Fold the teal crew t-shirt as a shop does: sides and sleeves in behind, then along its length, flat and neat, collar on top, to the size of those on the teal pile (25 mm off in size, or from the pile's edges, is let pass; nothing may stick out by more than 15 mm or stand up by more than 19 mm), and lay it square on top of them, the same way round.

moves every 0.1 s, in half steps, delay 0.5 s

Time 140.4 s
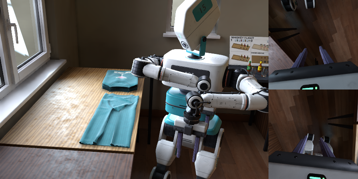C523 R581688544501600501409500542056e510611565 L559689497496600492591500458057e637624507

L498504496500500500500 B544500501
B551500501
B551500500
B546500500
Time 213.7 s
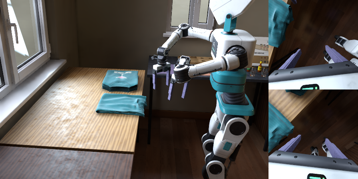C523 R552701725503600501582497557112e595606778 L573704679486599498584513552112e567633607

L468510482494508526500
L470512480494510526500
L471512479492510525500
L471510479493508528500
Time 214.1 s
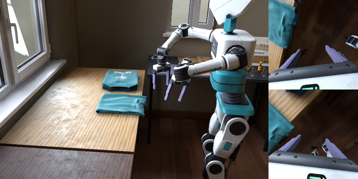C523 R552701725503600501582497557112e595606778 L567706676470595495584529546112e566632608

L471510479493510528500e500500510
L474510478493510528500
L475508477493510528500
L478510477491510526500
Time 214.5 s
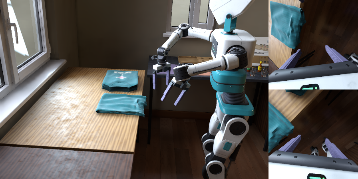C523 R552701725503600501582497557112e595606778 L560709672451587493579547538112e566632608

L481510476491510526500
L484508476494510526500
L484506476494510526500
L484506476494508526500e509524502
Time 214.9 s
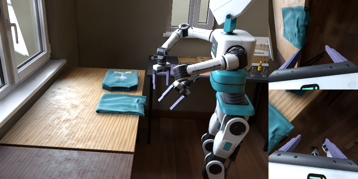C523 R552701725503600501582497557112e595607778 L553711667433574492570565529112e566632610

L486506476492508525500e513534490
L486506476492508525500e517538480
L488506474494508523500e516536477
L489506475494510523500e516534477
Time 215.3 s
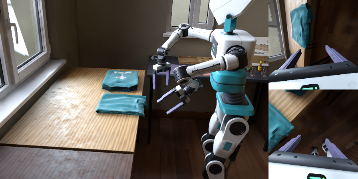C523 R552701725503600501582497557112e595606778 L549713662419558494556580520112e567635611

L491506477495508522500e518532476
L492506478495508519500e519530474
L492504478495506519500e519528474
L494504479495506519500e520528475
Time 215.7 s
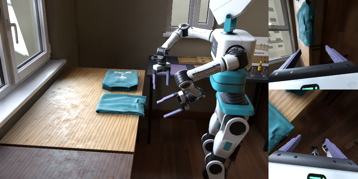C523 R552701725503600501582497557112e595606778 L545714656409541497540591512112e570642610

L495504481494506516500e518522478
L497504482496506515500e514518483
L497502485497506513500e513516487
L499502486498504512500e512514489
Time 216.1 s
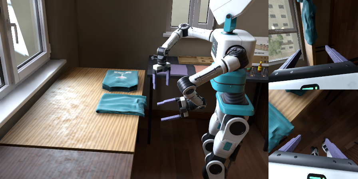C523 R552701725503600501582497557112e595606778 L543715651403525502525597506112e574649604

L499502492499502507500e508508494
L500502497
hold
hold
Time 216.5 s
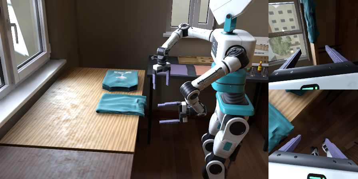C523 R552701725503600501582497557112e595606778 L542716647401512506512599501112e578655600

hold
R501504493497502500500
R501510480492506501500
R501518467486510501500
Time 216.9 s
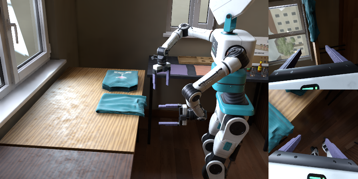C523 R552701725503600501582497557112e595606778 L542717645401507508507600500112e580657598

R500522453482514500500
R500526440476518501500e498522499
R502528429470524501500e500524500
R502528419466528500500e503534503
R500524412463532498500e503544500
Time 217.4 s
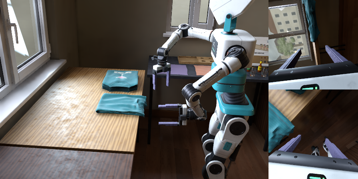C523 R552702723502600498583499555112e595607778 L542717645401507508507600500112e580656598

R498520405457538496500e506542502
R496516401451542493500e509550502
R494506401449546489500e512554502
R488498405446552487500e514556501
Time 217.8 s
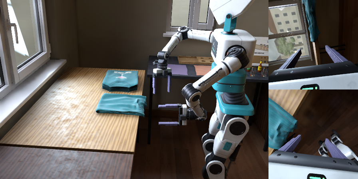C523 R553708710501598481590508542112e595613778 L542717645401507508507600500112e580656598

R485490412443556484500
R479484425443558481500
R470478442441560477500
R468476458439560476500
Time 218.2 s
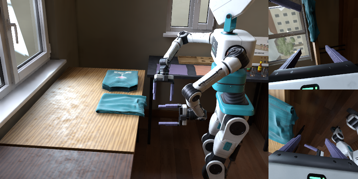C523 R553713689494587451599513511112e595622778 L542717645401507508507600500112e580657598

R464476481438562475500e534562500
R463478501438564475500e538562498
R464484522439562473500e539558496
R465490539441562474500e541554495
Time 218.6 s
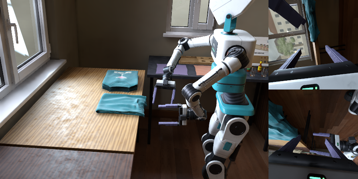C523 R549711670478563425594495467112e599635777 L542717645401507508507600500112e580656598

R471498557443560478500e541552495
R480506572446558481500e541548495
R489512582447556482500e542544493
R498516587452554486500e542540493
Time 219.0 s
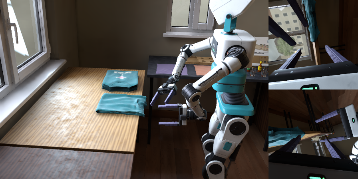C523 R541706664450533420566455440112e605648777 L542717645401507508507600500112e580656598

R507522589458552488500e540536492
R515524588461550491500e538530492
R524524584467544493500e535526492
R527522580471540494500e534524494
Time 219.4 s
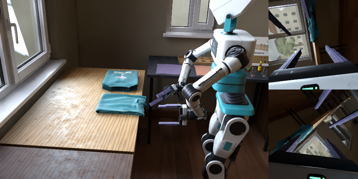C523 R535706676421514440527420447112e614659776 L542717645401507508507600500112e580657598

R529520571476536498500e529520493
R528518560480530499500e524516494
R526514547484524500500e519514495
R521510538489520501500e514510496
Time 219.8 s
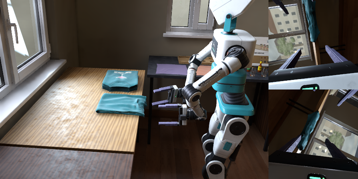C523 R536710696404507472501404473112e623666775 L542716645401507508507600500112e580656598

R515508526493514499500
R508504512496508499500
hold
R500500500
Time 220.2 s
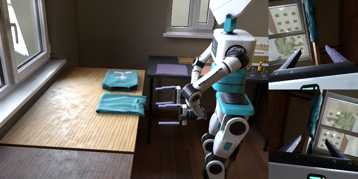C523 R543715712400507497493400493112e630670774 L542717645401507508507600500112e580656598

hold
hold
R495502496500500503500 L496504505499500502500
R490506490500500503496 L494508511499500504496e512514502
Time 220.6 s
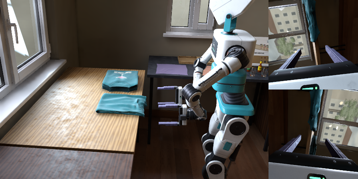C523 R546717718401507508493400501112e632672774 L542717645401507508507600500112e580656598

R489508485500500503500 L491510514501500506500e516520500
R487506484502500504495 L489512514501500506495e513518503
R484508484501500506500 L486512517501500506500e512518507
R482508485501498506500 L486514517501500506500e514518509
R482508485502498504500 L483514517501502506500e518520507
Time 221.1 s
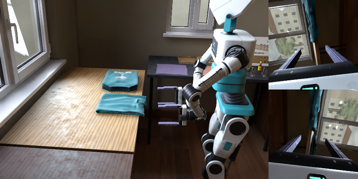C523 R546717718401506508494400501112e632672773 L541717645400506508506600499112e580657598

R480510483501500506496 L483512517501502506496e522522505
R477508484 L482512516501500506500e522524505
R477508486499500504500 L479510516499500507500e522524508
R476506488501500506500 L477508515501500508500e522522508
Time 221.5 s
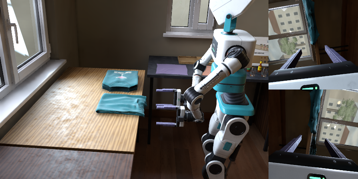C523 R542719714400502508498400500107e630675768 L538720649400501507501600500107e583662600

R475502490502500507496 L477504512501500508496e519518508
R474500491501500506500 L475502511501502508500e515514510
R474498494501500506500 L474500510501502508500e511510512
R473498498501500506500 L474498507499500507500
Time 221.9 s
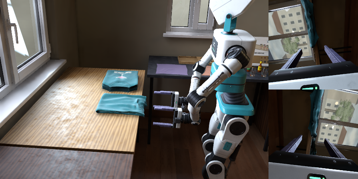C523 R538721711400498508502400500103e628677762 L534723652400496507496600500103e588667601

R473500498501500506497 L475498505501500506497
R473498498501500506500 L474498507502500507500
R474496497501500506500 L474498507499500507500
R474498500501500506500 L475498505501500506500
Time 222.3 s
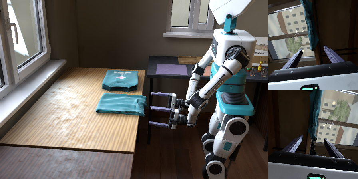C523 R532721708401493508507400499099e625678756 L529723655401488508488599501099e592671604

R476498501501500506496 L476498504501500506496
R477498499 L479498503501500506500
R479498501500500503500 L480496502501500506500
R482498500500500503500 L482496503
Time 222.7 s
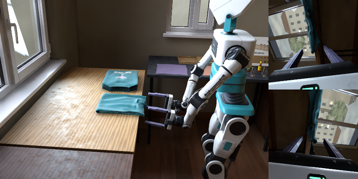C523 R526721708401488508512401499096e622678751 L523723656402483508483598501096e593673608

R484498500500500503500 L483498502500500503500
hold
hold
hold
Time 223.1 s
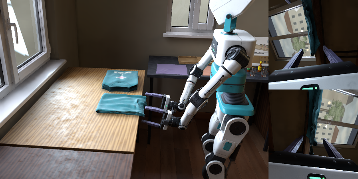C523 R520720708402484508516401499092e619678746 L517722657403478508478597501092e595674613

hold
R499500502500500500495 L497500500500500500495
hold
R497500500 L497500500
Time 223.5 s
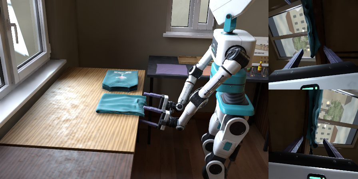C523 R518720708402482508518402498092e618678743 L515722658403476508476597502092e596674616

L497498500
R498500499 L497498500501500498495
R497502500498500499495
L498498499500500500495
R500500500500500500495
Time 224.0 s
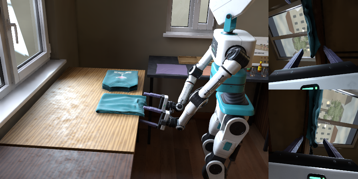C523 R518720708402482508518402498092e618677743 L514722658403476508476597501092e596674616

R500500500 L499498502500500500495
R500500500501500498495
R498500499 L497498500500500500495
R497500500500500500495 L497498500
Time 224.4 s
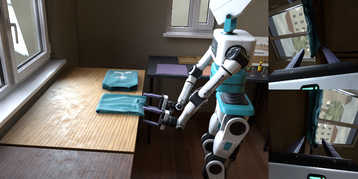C523 R517720708402483508517402499082e617677742 L514721658403476507476597502082e595674616

L497498500500500500495
R497498500499500502495 L497498500
L497498500500500500495
R497494500502500501495 L497496500
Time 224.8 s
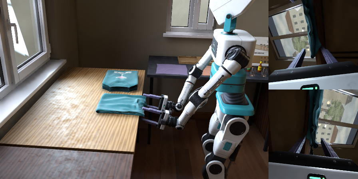C523 R517720708402483508517401499072e617677743 L514721658403476507476597502072e595674615

L497492500500500503495
R497492500500500503495
L497488500499500504495
R497488500501500506495 L496488499
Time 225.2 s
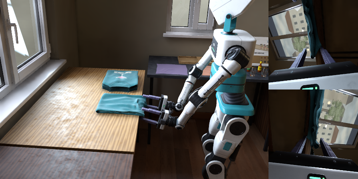C523 R517721708402484508516401499062e617677742 L513721658403477507477597502062e594673615

L497484500501500506495
R497484500501500506495
L497482500501500506495
R497482500501500506495
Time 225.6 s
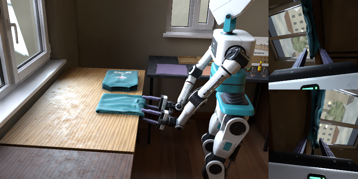C523 R516722708401485507515401499055e617677742 L513722658403478508478597502054e594673615

L498480499501500508495
R500480500499500507495
hold
R500478500501500508495
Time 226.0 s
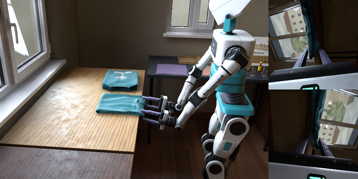C523 R516722708401485507515401499048e617678742 L512723658403479508479598502048e594673615

L498478499501500508495
R500476500
hold
R500476500501500508495
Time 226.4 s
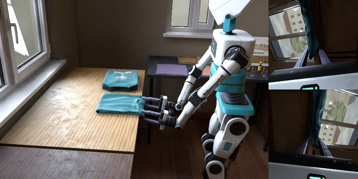C523 R516723708401486507514401499044e617678742 L512723658402480508480598502044e594673615

L500476500501500511495
hold
hold
R500474500501500511495
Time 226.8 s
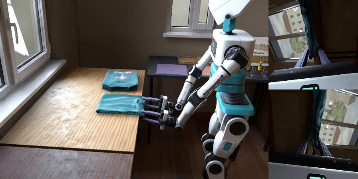C523 R516723708401487507513401499042e617677743 L512723658402480508481598501042e594673614

L500474500501500508495
hold
L500474500501500511500
R500474500501500511495
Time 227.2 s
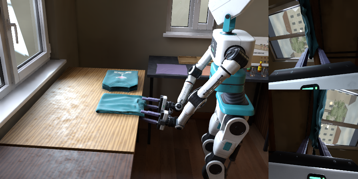C523 R516723708401488507512401499041e617677743 L512723658402480508480598501041e594673615

L500474500501500511495
hold
hold
R500472500501500511495
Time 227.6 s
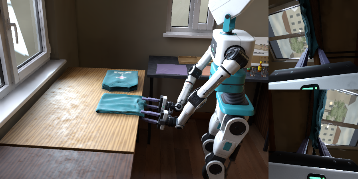C523 R516723708401488507512401499040e618677743 L512724658402481508481598501040e594673614

L500472500501500511495
hold
hold
hold
L500472500501500511505
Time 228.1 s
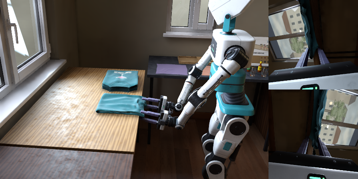C523 R516724708401487507513401499039e618677743 L512724658402481508481598501038e594673614

hold
L500470500501500511505
hold
R500472500501500511505
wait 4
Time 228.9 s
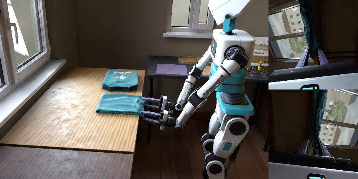C523 R516724708401487507513401499038e618678743 L512724658402482508482598501036e594673614

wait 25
R500472500501500511513 L501470498501500514514
hold
hold
L500478500501500508500
hold
R499486502501500506500 L498486499
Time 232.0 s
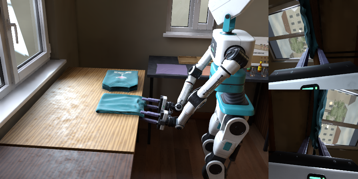C523 R516724708401487507513401499037e618678742 L512724658402482508482598501036e594673614

R499486502501500506510 L498486499501500506510
hold
hold
hold
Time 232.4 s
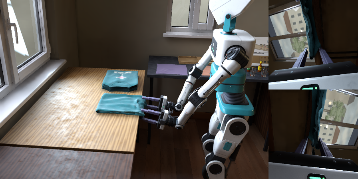C523 R516722708401485507515401499053e617677742 L512722658403479508479598502053e594673615

hold
R503496503 L501496498
R506496502 L504496498
R509498502 L508496496
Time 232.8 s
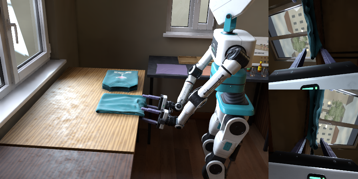C523 R516721708402484507516401499063e617677742 L512721658403478508478597502063e594673615

L511496496
R512498502 L513496497
L515498497
R512498502
hold
